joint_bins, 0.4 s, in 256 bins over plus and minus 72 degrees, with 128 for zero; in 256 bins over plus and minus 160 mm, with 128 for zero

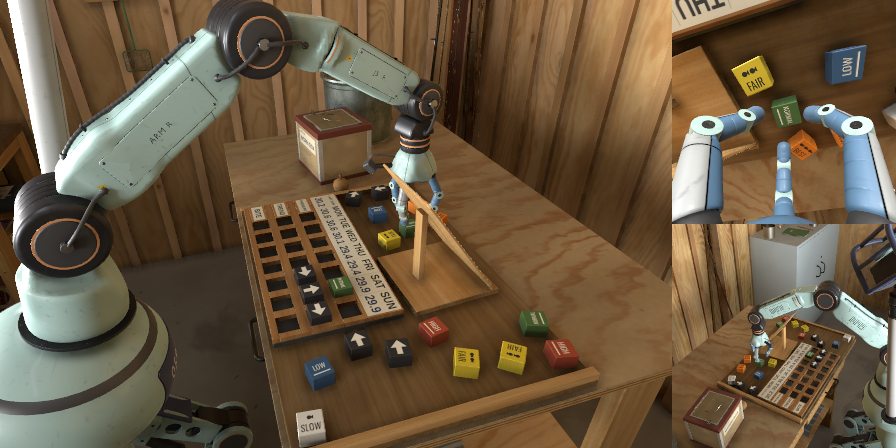R joints -14 39 72 -2 59 -31, 570 144 70, 0 1 -100, 69 72 0, 51, tips 0 -34 146, 29 17 146, -29 17 147. Torso joints 211. Base. Camera 200 -645 586, 21 82 -53, 96 -27 -4

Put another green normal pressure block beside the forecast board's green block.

128 128 128 128 128 127 92 128 128 128 128 128 128 128 128 128 128 128 128 128
